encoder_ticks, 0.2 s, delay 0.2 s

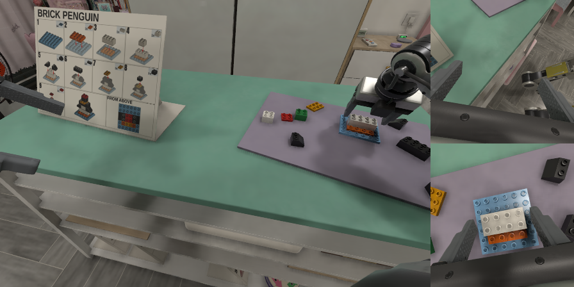R joints -28 71 43 109 -127 90 53, 366 -579 54, 32 -40 -86, -77 -64 1, 77. L joints 61 41 -32 104 -69 90 -41, 413 100 181, -8 -78 -62, -99 16 -7, 110. Torso joints 275. Base. Camera 117 -34 355, 68 -30 -67, -40 -92 0
1727,2858,2541,3294,601,3076,2646,77,2739,2519,1680,3235,1262,3074,1579,110,275,0,0,2048

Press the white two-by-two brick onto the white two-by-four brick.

1744,2860,2588,3280,679,3069,2464,77,2739,2519,1680,3235,1262,3074,1579,110,275,0,0,2048
